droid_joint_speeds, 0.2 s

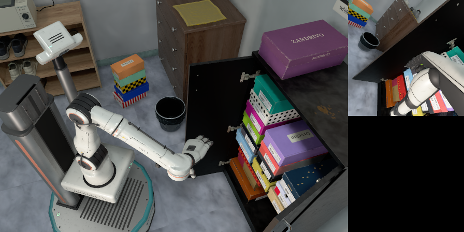R joints 7 4 116 -100 -78 72, 542 132 724, 27 20 -94, -2 98 21, 136, tips 22 -18 174, 30 151 176, 6 151 177, -18 151 172, -40 149 145. Torso joints 176. Base. Camera 613 -553 1870, -17 62 -77, 96 26 0

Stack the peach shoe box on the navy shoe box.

[0.21, -0.14, 0.40, 0.01, -0.06, 0.42, 0.00, 0.000, 0.000, 0.000, 0.000, 0.000, 0.000, 0.000, 0.000, 0.000, 0.000, 0.000, 0.000, 0.000, 0.000, 0.000, 0.000, 0.000, 0.000, 0.00]
